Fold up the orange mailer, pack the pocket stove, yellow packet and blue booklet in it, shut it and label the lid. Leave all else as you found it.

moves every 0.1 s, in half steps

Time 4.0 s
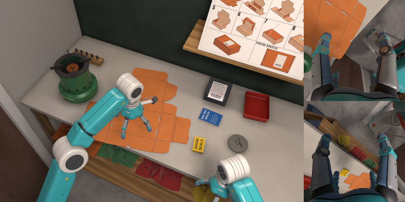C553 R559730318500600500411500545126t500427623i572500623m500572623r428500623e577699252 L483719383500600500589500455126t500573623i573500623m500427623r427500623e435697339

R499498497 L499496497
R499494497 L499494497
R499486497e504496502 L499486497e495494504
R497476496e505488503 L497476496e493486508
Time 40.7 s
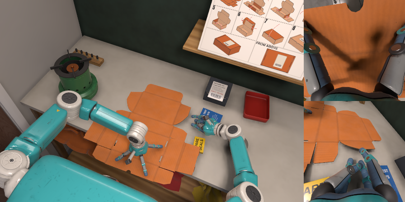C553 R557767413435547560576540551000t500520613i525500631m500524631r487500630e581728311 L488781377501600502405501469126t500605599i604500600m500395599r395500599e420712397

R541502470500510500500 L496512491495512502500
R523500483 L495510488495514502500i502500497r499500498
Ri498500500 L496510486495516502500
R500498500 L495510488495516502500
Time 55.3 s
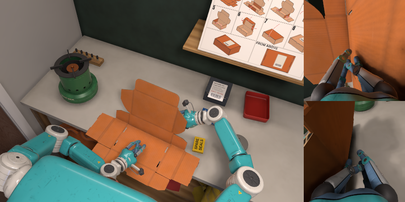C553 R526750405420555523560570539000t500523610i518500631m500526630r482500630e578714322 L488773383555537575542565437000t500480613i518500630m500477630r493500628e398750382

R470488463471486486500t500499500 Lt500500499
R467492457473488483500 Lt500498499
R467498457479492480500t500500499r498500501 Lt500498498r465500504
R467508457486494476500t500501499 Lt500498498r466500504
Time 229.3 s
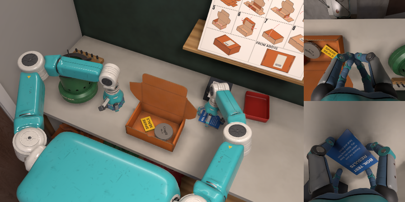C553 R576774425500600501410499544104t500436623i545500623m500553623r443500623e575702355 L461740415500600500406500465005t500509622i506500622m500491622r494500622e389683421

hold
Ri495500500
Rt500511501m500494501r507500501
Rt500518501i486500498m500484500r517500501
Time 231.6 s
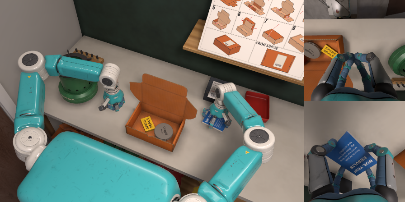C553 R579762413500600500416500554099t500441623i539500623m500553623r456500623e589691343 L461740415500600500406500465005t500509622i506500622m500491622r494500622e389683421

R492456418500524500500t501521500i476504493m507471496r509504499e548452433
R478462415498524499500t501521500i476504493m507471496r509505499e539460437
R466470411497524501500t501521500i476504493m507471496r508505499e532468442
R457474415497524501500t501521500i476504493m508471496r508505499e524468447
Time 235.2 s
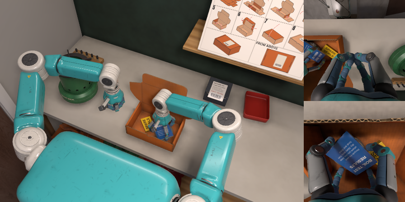C553 R514767407500600500466500594112t500434622i547500623m500560623r448500623e565691361 L461740415500600500406500465005t500509622i506500622m500491622r494500622e389682421

Rt500500501m500505500
Rt500503501
Rt500503501
hold
Rt500501500i501500500
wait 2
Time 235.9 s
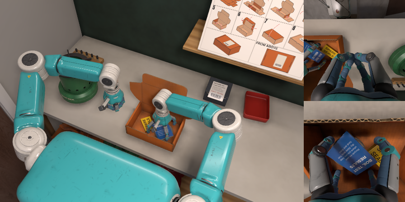C553 R514767407500600500466500594116t500435623i565500623m500565623r435500623e565691361 L461740415500600500406500465005t500509622i506500622m500491622r494500622e389682421

R501474498e500482500 L501498498500502496500
R499450497e502466496 L501498498499502490500
R497430494e503456495 L501498498499502490500
R495424488t500504500i495500500m500496500r504500500 L501498498499502490500
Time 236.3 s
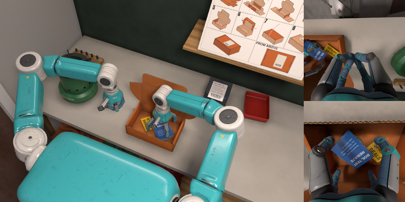C553 R514758407500600500466500594116t500435623i565500623m500565623r435500623e565685360 L461740415505600499406504466005t500509622i506500622m500491622r494500622e387683421

R500444488503500499500t500512500i487500500m500488500r512500500 L503496499500504488500
R501476485504498500500i487500500m500488500r512500500 L503498499497504489500
R504488489506498501500t500509500i488500500m500488500r512500500 L502498501497504489500
R504490489504500500500t500505500i488500500m500488500r512500500 L502498501499502490500
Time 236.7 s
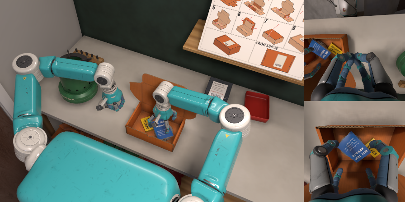C553 R514750405500600504465497594093t500447623i552500623m500553623r447500623e568680358 L462740415513599497406512469005t500509622i506500622m500491622r494500622e383685420

R505490487504500500500t500504500i487500500m500488500r512500500 L501498498500502488500
R505488487506500501500t500505500i488500500m500488500r512500500 L501498498500504488500
R504490489506500501500t500507500i488500500m500488500r512500500 L501498498499504490500
R504490489504500500500t500509500i488500500m500488500r512500500 L503498499499502490500
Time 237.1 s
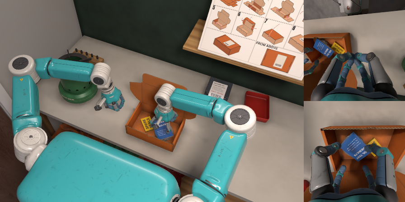C553 R515748402499600508465493594073t500453623i538500623m500539623r461500623e571678356 L463740415521598496406519471005t500509622i506500622m500491622r494500622e380686419

R505490487504500500500t500509500i488500500m500488500r512500500 L503498499499502490500
R505488487506500501500t500512500i488500500m500488500r512500500 L501498498499504490500
R505490487506500501500t500512500i488500500m500487500r513500500 L501498498498504487500
R504490489506500501500t500512500i488500500m500487500r513500500 L503498499498502487500
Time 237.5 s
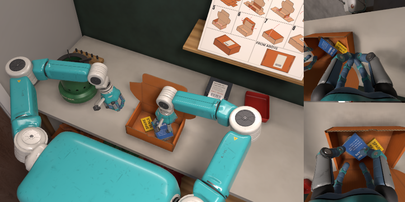C553 R517747400499599512466489593046t500466623i524500623m500525624r475500624e574676354 L464740415529596494407526473005t500509622i506500622m500491622r494500622e376688418

R502490488504500500500t500513500i489500500m500488500r512500500 L503498499499502490500
R504488489504500500500t500513500i494500500m500494500r506500500 L503498499499504490500
R505488487507500499500t500513500i495500500m500495500r505500500 L501500498499504490500
R505490487t500503499i494500498m500493498r507500498 L500500500499502490500
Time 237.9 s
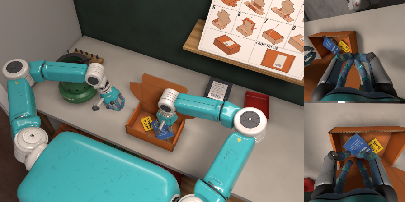C553 R517745398499599516465485593020t500482624i515500623m500515624r485500624e577674351 L465741415536593492409533474005t500509622i506500622m500491622r494500622e373690417

R504490489504500500500t500506496i487500494m500487493r513500493 L503498499497502489500
R504490489506500501500t500503499i497500499m500497498r503500498 L503498499498504487500
R504490489506500501500t500507498i494500497m500494497r506500497 L502498501500504488500
R504490489506500501500t500510496i489500494m500489494r511500494 L501498498499502490500
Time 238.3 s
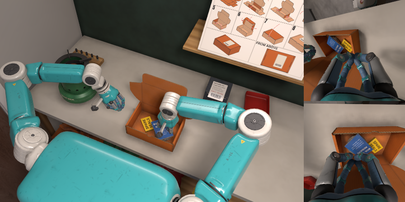C553 R518743396498598520466481592008t500487621i508500621m500509621r492500621e579673349 L465741416543590490412540476005t500509622i506500622m500491622r494500622e370691416

R503490486504500500500t500511494i485500490m500485491r515500491 L503498499499502490500
R505490487504500500500t500497503i507500503m500506503r493500503 L503498499499502490500
R504488489506500501500 L503498499499504490500
R504488489506500501500i507500503 L501498498497504489500
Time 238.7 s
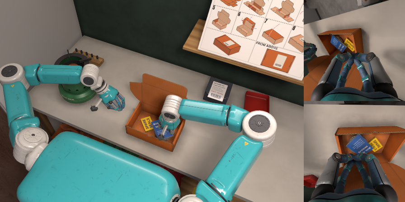C553 R519741393498597524465477591008t500489622i510500622m500510622r490500622e582672346 L466741416550586488414546477005t500509622i506500622m500491622r494500622e368693415

R505490487504500500500t500498501 L501500498498502487500
R504490489504500500500 L502498501499502490500
R501492494504500500500 L500498500500502496500
hold
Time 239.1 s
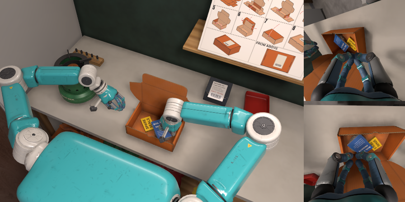C553 R520740391497596527466473590013t500487623i513500623m500513623r487500623e583671344 L467741416555582486417552478005t500509622i506500622m500491622r494500622e366695414

hold
R478524527 L510502540484506496500
R461552551e453532552 L519506583467514494500
R470580547 L505504603461516492500
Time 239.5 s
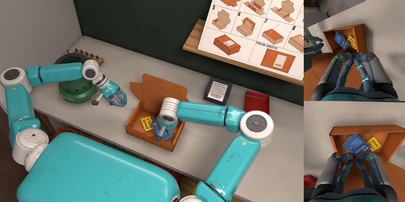C553 R516746397497596527466473590013t500487623i513500623m500513623r487500623e578674350 L469742424556578473417551476005t500509622i506500622m500491622r494500622e370699416

R493590526 L490496602465516490500
R503574506 L492490589471512491500
R502552501 L500490580476510494500
R499538502 L513494577486506497500
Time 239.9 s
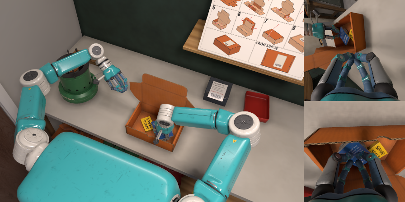C553 R515762401498596527465474590013t500487623i513500623m500513623r487500623e576685354 L468741444557565450418550472005t500509622i506500622m500491622r494500622e385706421

R500526500 L529498568494502499500
R499518497 L542496557
R500518496 L556498526
Rt500495503 L573504492e559490500
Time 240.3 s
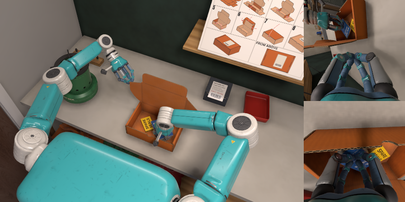C553 R515765401497596528466473590008t500491620i511500621m500513623r487500623e575687355 L477740455556563447418550472005t500509622i506500622m500491622r494500622e407705423

Rt500493504i502500502 L555504482e528496499
Rt500492505i503500503 L523498492
Rt500491505
Rt500490505i504500503
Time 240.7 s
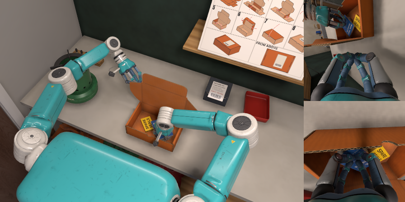C553 R515765401497596528466473590008t500492621i511500622m500513623r487500623e576687355 L484741452556564448418549472005t500509622i506500622m500491622r494500622e411704422

Rt500489505
Rt500488505i505500503
Rt500487506
Rt500486506i506500503 L500498504
Rt500485506i506500504
Rt500484506i507500504
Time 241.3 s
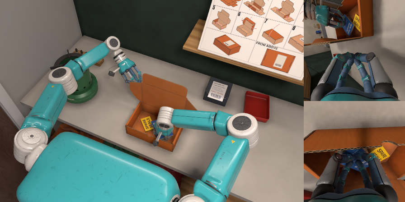C553 R515765401497596528466473590008t500491621i511500622m500513623r487500623e576687355 L484741453557564448418549471005t500509622i506500622m500491622r494500622e411704422

Rt500483507
Rt500482507i508500504
Rt500482507 L499500490
Rt500481507i509500504 L490502467501498498500
Rt500480507 L480502448500494496500
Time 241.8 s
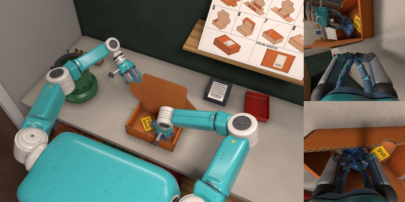C553 R515765401497596528466472590009t500490621i511500623m500513623r487500623e576687355 L483741450557564448418550471005t500509622i506500622m500491622r494500622e406706423

Ri509500504 L478502436499492493500
Rt500479507i509500504 L482504429500488491500
Rt500479507i509500504 L494506431505476487500e402516479
Rt500479507i509500504 L510508435507464483500e411512475
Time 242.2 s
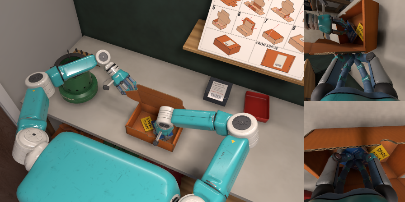C553 R515765402497596528466472590011t500489622i512500623m500513623r487500623e576687355 L480743436567560457426556463005t500509622i505500621m500491623r493500622e384710420

Rt500479507i510500503 L523506444509458484500e428500477
L532502454509458487500t500496498i494500497m500508496r507500496
L534498466510462490500t500492496i490500494m500513493r512500493
L538496473509470491500r512500493e497458505
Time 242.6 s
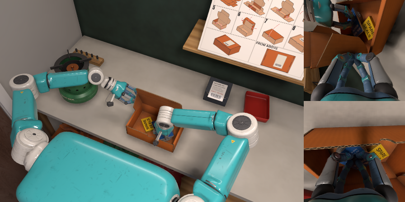C553 R515764401498596528466473590013t500487622i515500624m500513623r487500623e576687355 L484744429582556486446566447002t500509622i505500621m500493621r494500622e372707416

L538494475508474493500t500492496i489500493m500511494e514448512
Rt500482506i505500502 L538496484507476495500t500493496i490500494e523470512
L537496495507478495500m500510494r510500494
Rt500483506i504500502 L538496500509478496500t500502501i503500501m500498501r498500501
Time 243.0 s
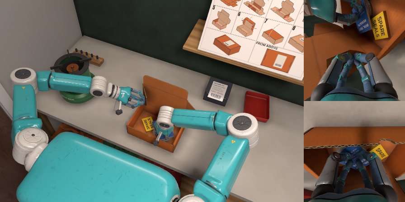C553 R515764401498596528466473590013t500486622i516500624m500513623r487500623e576687355 L492743426585552505460571442002t500508622i505500621m500492622r494500621e375702418

L541496509508476498500t500499499i499500499m500502499r502500499
Ri503500502 L550498525510468499500t500498499i498500499
Rt500484507i502500502 L557500538511464501500
Rt500484506 L540500531508474502500
